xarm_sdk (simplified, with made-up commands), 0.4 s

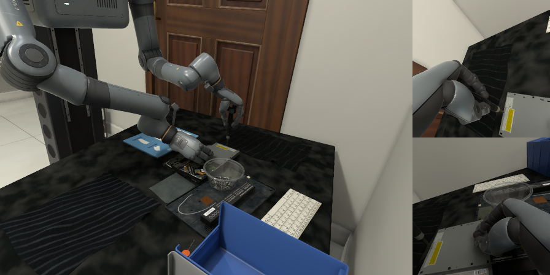R 470 158 533, 25 74 -63, 95 -32 1, 0, tips 17 42 123, 24 54 125, 6 44 71, -13 41 63. L 480 270 621, -3 5 -100, -70 -72 -2, 8, tips 16 -34 123, 24 -58 124, 6 -59 124, -14 -43 56. Base. Camera 883 -468 960, -50 74 -44, 81 59 7
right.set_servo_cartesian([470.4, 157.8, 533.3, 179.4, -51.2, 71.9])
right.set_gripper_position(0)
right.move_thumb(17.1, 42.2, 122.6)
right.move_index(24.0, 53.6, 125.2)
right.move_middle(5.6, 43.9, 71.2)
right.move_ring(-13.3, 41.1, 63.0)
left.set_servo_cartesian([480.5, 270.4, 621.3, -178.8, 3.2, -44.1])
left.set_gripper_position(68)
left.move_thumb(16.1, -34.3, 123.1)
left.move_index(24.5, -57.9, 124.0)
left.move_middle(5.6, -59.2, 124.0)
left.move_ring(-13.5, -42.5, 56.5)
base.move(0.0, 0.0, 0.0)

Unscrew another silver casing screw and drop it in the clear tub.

right.set_servo_cartesian([470.7, 158.0, 532.1, 179.4, -51.1, 71.9])
right.set_gripper_position(2)
right.move_thumb(16.1, 42.5, 122.5)
right.move_index(24.0, 51.5, 124.2)
right.move_middle(5.6, 43.9, 71.6)
right.move_ring(-13.2, 41.1, 62.9)
left.set_servo_cartesian([481.3, 271.8, 626.9, -178.4, 3.9, -18.5])
left.set_gripper_position(0)
left.move_thumb(20.9, -69.2, 106.2)
left.move_index(23.5, -39.7, 115.7)
left.move_middle(5.6, -40.0, 113.8)
left.move_ring(-13.4, -42.4, 56.6)
